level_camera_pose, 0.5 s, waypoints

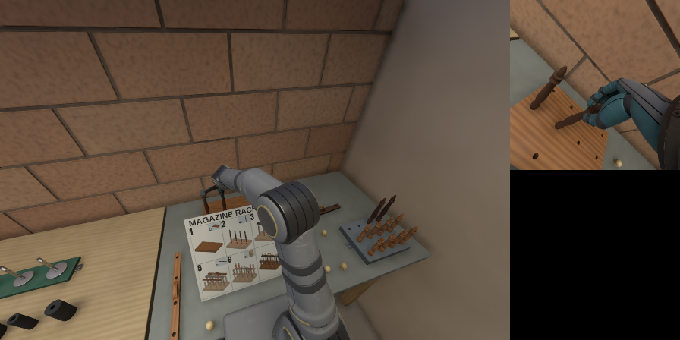R -148 545 538, -1 100 5, -28 -5 96, 13, tips 13 27 104, 20 51 105, 5 54 105. Base. Camera 719, 0 61 79, 100 0 0
R463636385499600505472495596013t500500500i500500500m500500500 B500500500

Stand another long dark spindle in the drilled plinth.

R463637385498600505472495596026t500493500i500506500m500506500
